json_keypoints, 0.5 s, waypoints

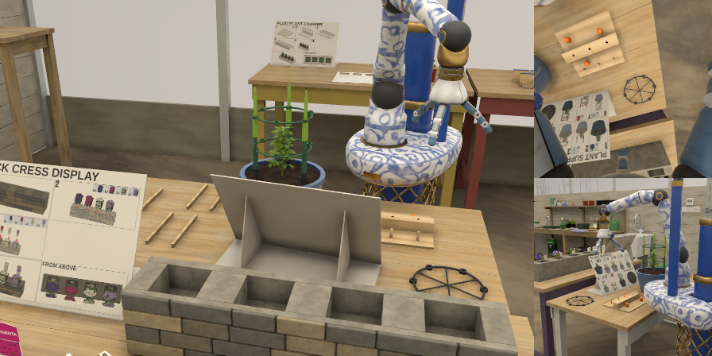R 384 292 335, -1 2 -100, 47 89 1, 142, tips 0 -109 127, 96 56 128, -94 54 130. Base. Camera 1732 667 769, -76 -53 -39, -57 82 0
{"arm": {"points": [385.3, 290.1, 455.4, 346.7, 220.5, 334.4, 422.0, 364.0, 336.4], "thumb": [0.0, -108.7, 127.1], "index": [95.9, 55.6, 128.2], "middle": [-93.7, 54.2, 130.0]}, "base": [0.0, 0.0, 0.000]}

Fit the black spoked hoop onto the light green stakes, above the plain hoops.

{"arm": {"points": [485.5, 357.5, 308.5, 440.4, 291.8, 187.6, 531.9, 425.6, 189.4], "thumb": [0.0, -109.3, 126.6], "index": [96.1, 55.7, 128.0], "middle": [-95.7, 55.2, 128.0]}, "base": [0.0, 0.2, 0.000]}
